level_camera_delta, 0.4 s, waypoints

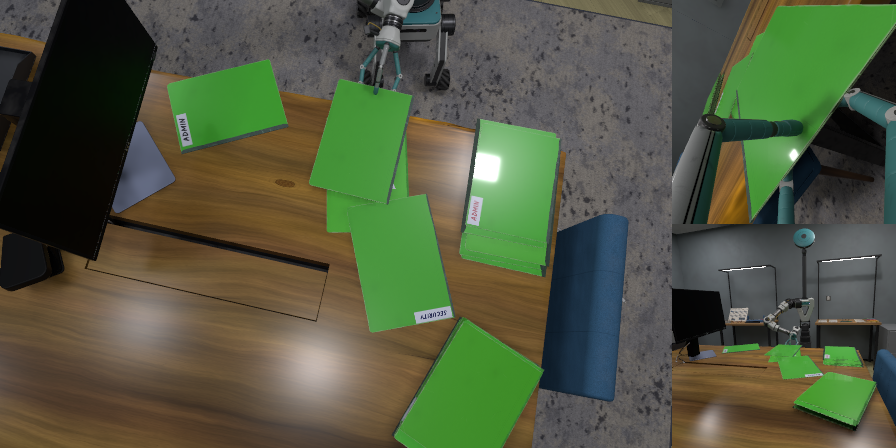R 131 1397 775, -25 29 -92, 8 96 28, 52, tips 0 15 187, 34 23 199, -34 23 200. Base. Camera 1418, 1 97 25, 100 -1 0

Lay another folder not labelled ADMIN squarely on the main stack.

R500488500500500500509t500519487i500495500m500497500 B500500500
